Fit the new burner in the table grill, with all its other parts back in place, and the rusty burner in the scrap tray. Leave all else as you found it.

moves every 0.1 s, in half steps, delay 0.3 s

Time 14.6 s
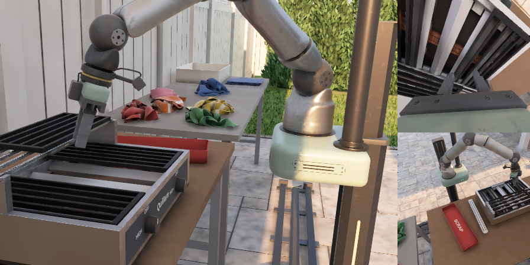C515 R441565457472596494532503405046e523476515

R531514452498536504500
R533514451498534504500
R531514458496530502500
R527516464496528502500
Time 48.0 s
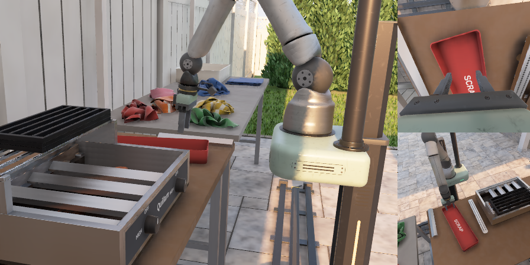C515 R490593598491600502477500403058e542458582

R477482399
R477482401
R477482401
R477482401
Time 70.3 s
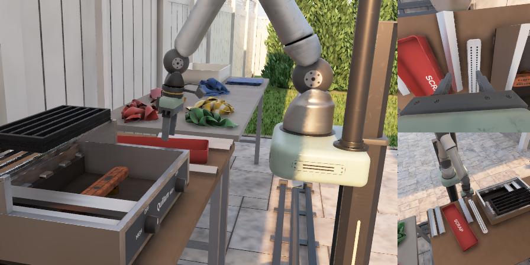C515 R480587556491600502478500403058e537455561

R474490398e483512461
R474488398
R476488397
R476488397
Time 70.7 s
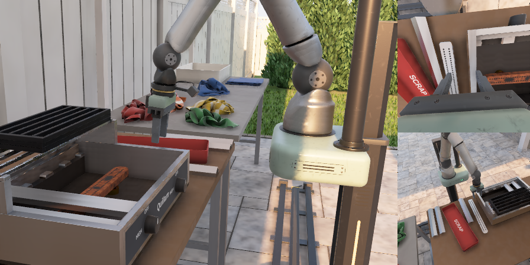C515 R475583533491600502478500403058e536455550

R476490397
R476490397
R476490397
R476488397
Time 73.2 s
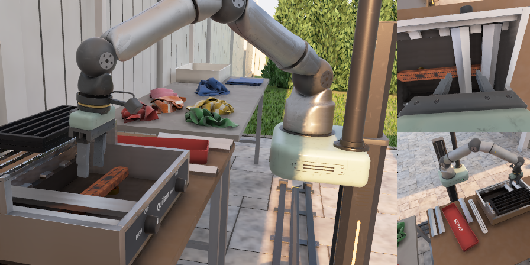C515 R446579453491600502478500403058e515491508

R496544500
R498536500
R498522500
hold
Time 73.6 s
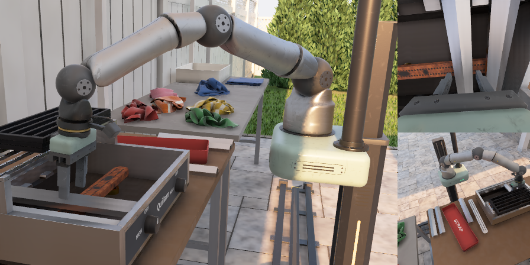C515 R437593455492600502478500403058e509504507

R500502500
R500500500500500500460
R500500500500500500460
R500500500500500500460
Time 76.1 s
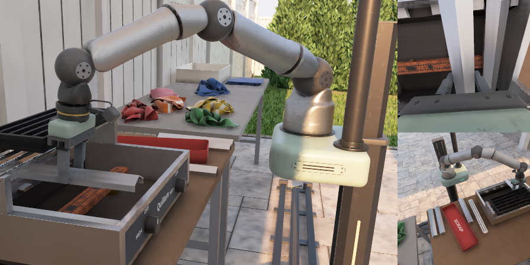C515 R437583455491600502478500403050e510500508

R533496540
R548498557
R559498570
R566498575
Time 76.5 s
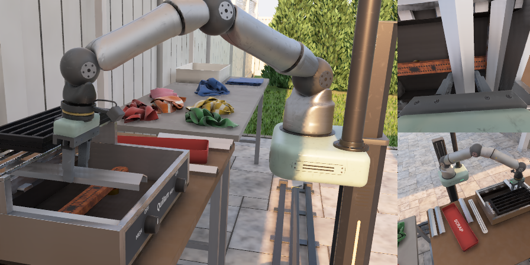C515 R439583458491600502478500402050e511496510

R566498577
R566498577
R566498577
R568498579
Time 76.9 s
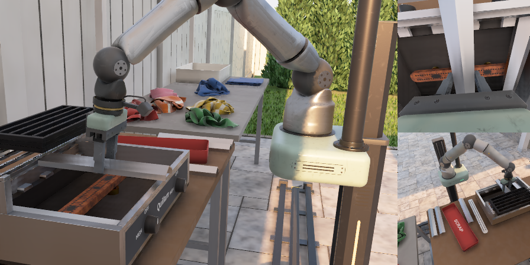C515 R453583474491600502478499403050e518479519

R566498577
R564500578
R564500578
R562498582
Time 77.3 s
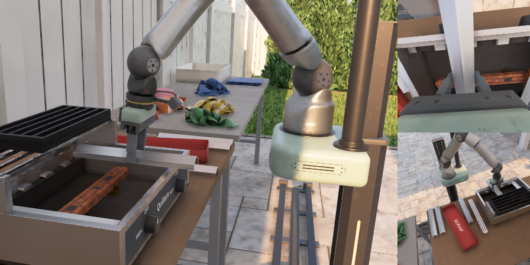C515 R467583492491600502478499403050e527466529

R554498586
R547498589
R537498594
R527500596
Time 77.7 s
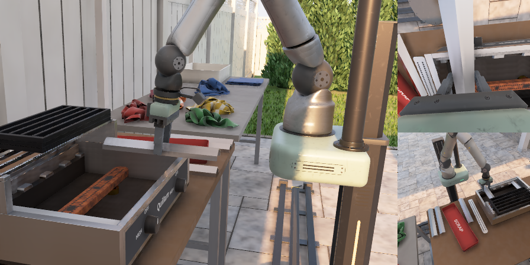C515 R481583510491600502478500403050e536457538

R515506599
R503514598
R495526597
R489538593e465520549
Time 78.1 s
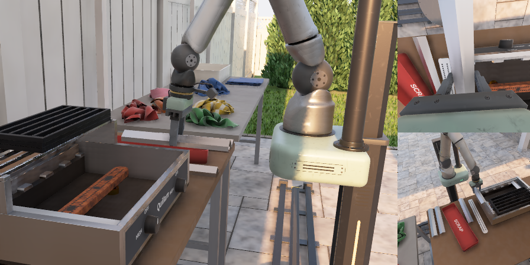C515 R488584531491600502478500402050e543452547

R484548587
R482554582
R481560572
R484566559
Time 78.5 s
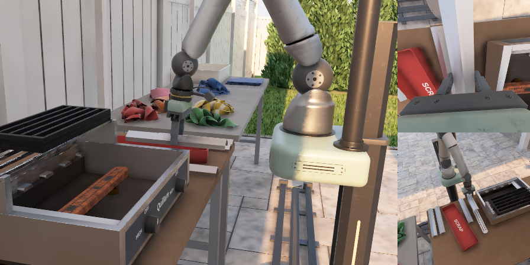C515 R487591553491600502478500403050e539454557

R491564537
R497556518
R498542506
R500528500
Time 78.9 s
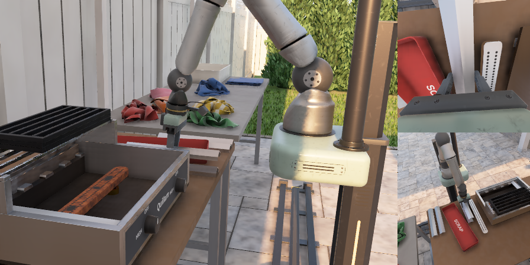C515 R483605567491600502478500403050e527463567

R500512498
R500502500
hold
hold
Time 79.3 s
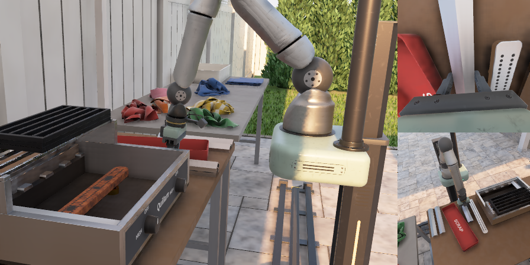C515 R483614569491600502478500403050e519470567

R500502500500500500510
R500502500500500500508
hold
hold
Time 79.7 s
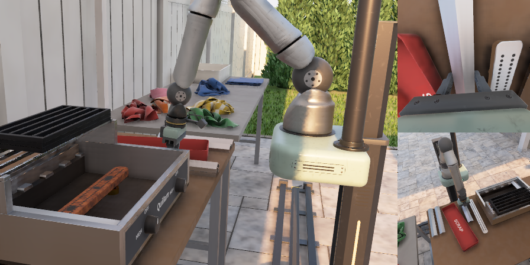C515 R483614569491600502478500403050e519470567

hold
hold
R500488500
R500472498
R500448496
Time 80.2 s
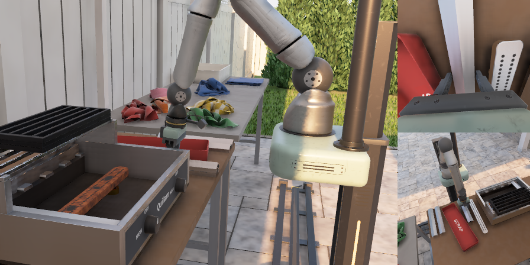C515 R483614569491600502478500403058e519470567

R499430490
R494424468500500502500
R488426445502500502500
R484436425502500502500
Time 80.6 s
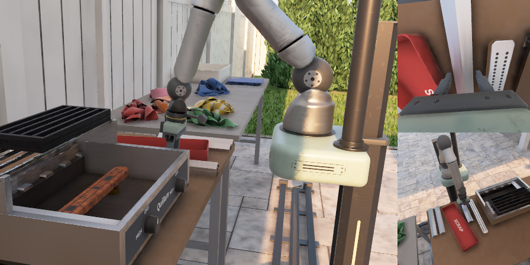C515 R483608568491600502478500403058e524466567

R484446415500500504500
R481456411500500506500
R481462407500500506500
R481468403500500504500
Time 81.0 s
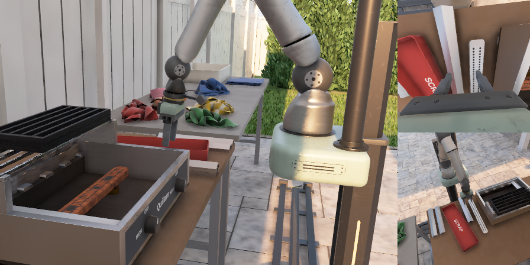C515 R481591557490599503478500403058e535457560

R479472405500500504500
R479476405500500506500
R481478403500500506500e497506462
R479480401502500504500
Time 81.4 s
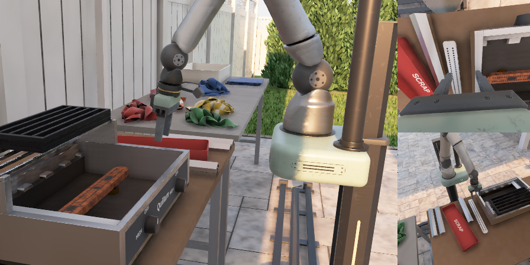C515 R477583536486599503478500403058e539454549

R479482403502500504500
R481484401500500506500
R481484401500500506500
R479488401500500506500
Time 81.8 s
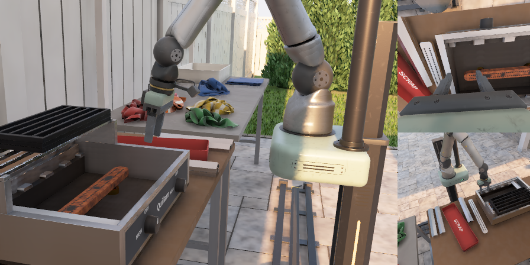C515 R472577514482598505477500403058e539455540

R479488401500500506500
R481486401500500506500
R481488401500500506500
R479490401500500506500
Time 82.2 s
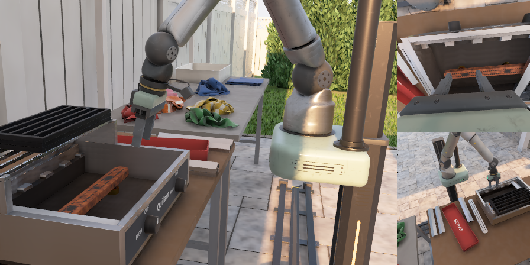C515 R468574492478597506477500403058e537458529

R479490401500500506500
R479490401500498506500
R481492401500498506500
R481496401500500506500
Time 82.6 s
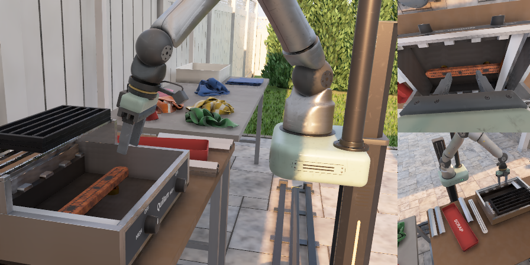C515 R463571470474596506477500403058e535465517

R481500401
R481504411500500504500
R482508425500500506500
R488514445
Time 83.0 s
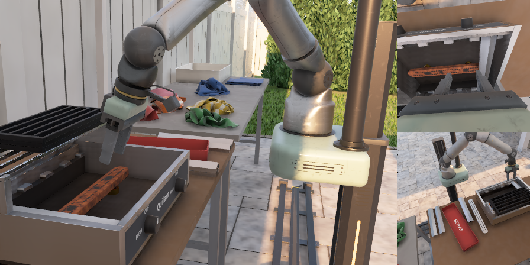C515 R459569447470595507477500403058e532475504

R494520466500500502500
R495514486
R498506494
hold
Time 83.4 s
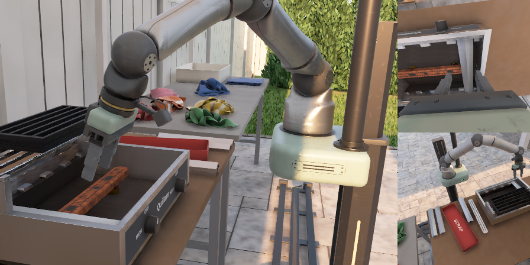C515 R456571430467594508477500403058e530489493

hold
hold
R492504503
R478508506
R459516511
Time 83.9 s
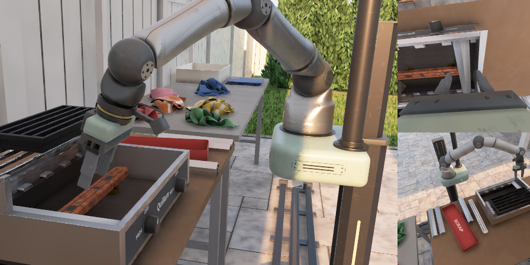C515 R455573428467594508477500403058e529492491

R443526514
R431536517
R427544517
R437550515500498502500
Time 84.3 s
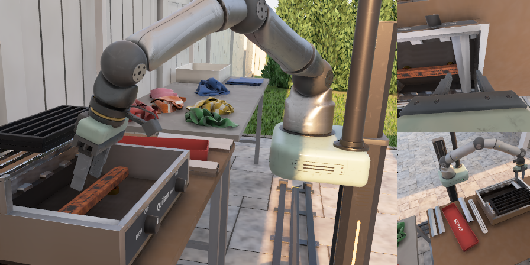C515 R450575429467594508477500403058e526495491

R453554509
R474550504
R490544503
R498536500
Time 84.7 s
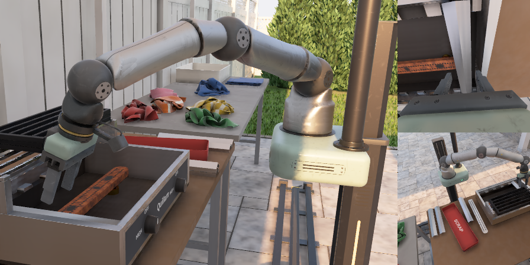C515 R435585433467594508477500403058e518512491

R500530500
R500520500
hold
hold
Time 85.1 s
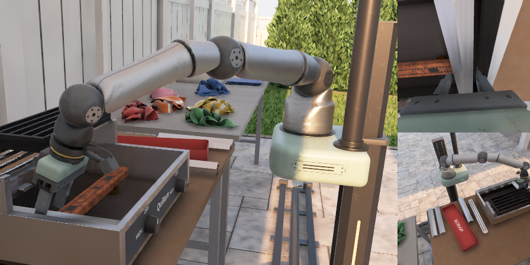C515 R432595434466594508478500402058e516521490

R500500500500500500460
R500500500500500500460
R500500500500500500460
R500500500500500500490
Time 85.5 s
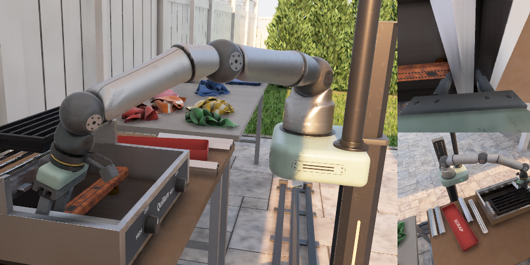C515 R432597434466594508478500402058e515522490

R500500500500500500490
R500500500500500500490
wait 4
R500488500
R500472500
R500450500
R502438500
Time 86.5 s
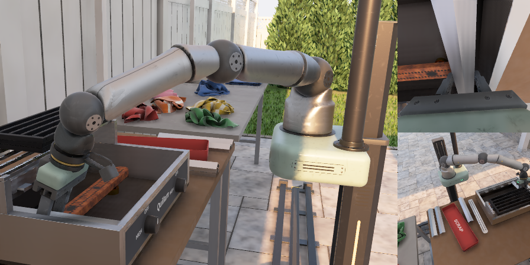C515 R432597434466594508478500402050e515523490

R502444500
R500462500
R500480498
R500492500
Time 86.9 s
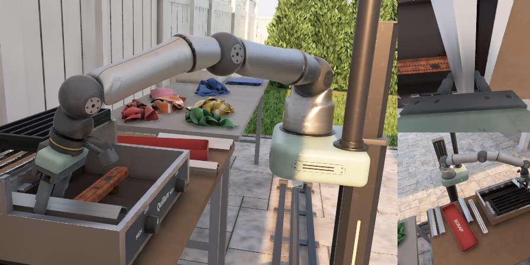C515 R432588434466594508478500403050e516517491

hold
hold
R500498500
hold
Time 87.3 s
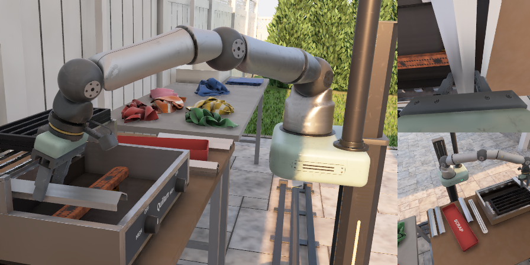C515 R432583434466594508478500402050e516516491

R502498500
R512500501
R528498504500496500500
R555496506500494500500e521414518
R579496510500492500500
R595496513500488500500
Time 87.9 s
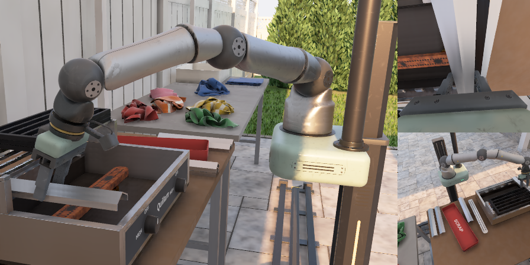C515 R433583434467594508478500403050e517513491

R599490517500486500500
R588478520500482498500
R572464523502476498500
R546448527502470498500
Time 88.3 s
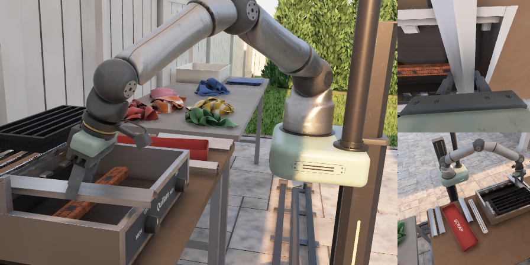C515 R449582436465594505485500401050e524492495

R522438528500466500500
R498432530500464500500
R484434533502464498500
R469442540500464498500
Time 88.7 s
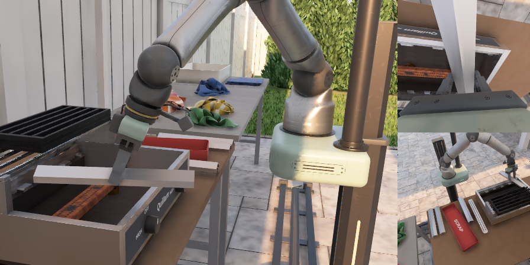C515 R464575441465594499503500400050e533475503

R459454549500464500500
R452464558500466500500
R447472564500466500500
R439480571500464500500
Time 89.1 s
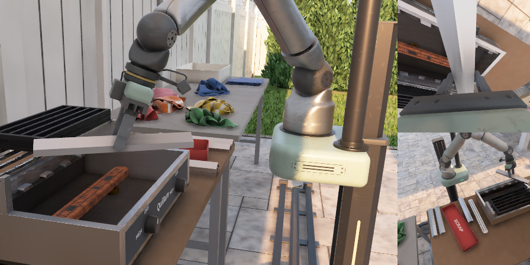C515 R461561449468594489531500405050e533466518

R437486575500464500500
R435492577500466500500
R433494577500466500500
R431498577500466502500
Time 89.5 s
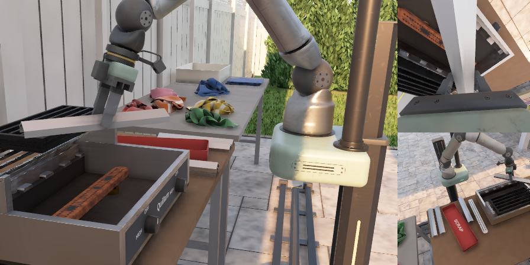C515 R450554463472594481556500417050e527465532

R433502577500468502500
R435504577500470500500
R437508575500472500500
R448514562500476500500
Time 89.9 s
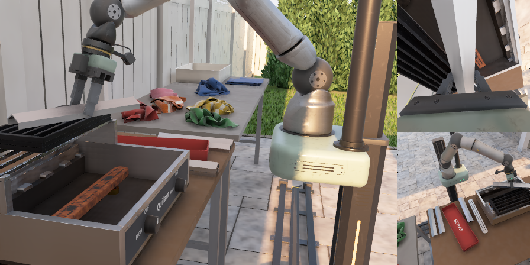C515 R435553480478594474576500435050e517471546

R463518545500482502500
R478524526500490502500
R491524509e487520511
R498516502
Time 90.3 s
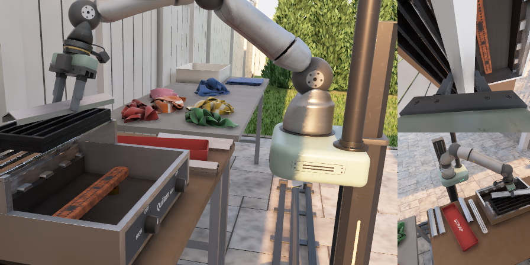C515 R421555496485594469589499454050e508481556

hold
R502500500
hold
hold
